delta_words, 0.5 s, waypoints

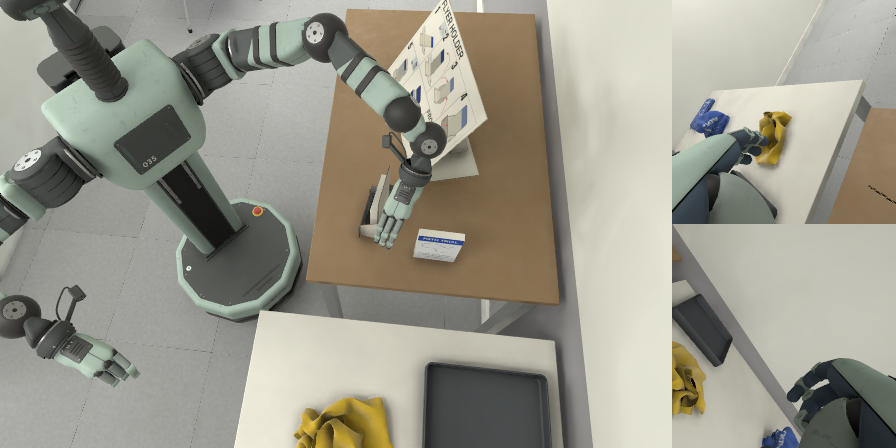R -423 800 82, 32 88 -34, 86 -42 -29, 28, tips 13 12 91, 13 68 91, 5 37 62, -8 34 55. L 69 889 414, -1 100 1, 49 0 87, 81, tips 12 32 89, 18 -110 89, 3 -111 91, -11 -111 88. Base. Camera 1110, -6 91 41, 100 7 0

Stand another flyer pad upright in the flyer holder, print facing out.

R right 0 close 1t500500500i500501500m500500500r500500500 L right 33 down 4 near 5 tipaway 1 ccw 33 tipright 1t500500500i500500500m500499500r500500500 B500500500
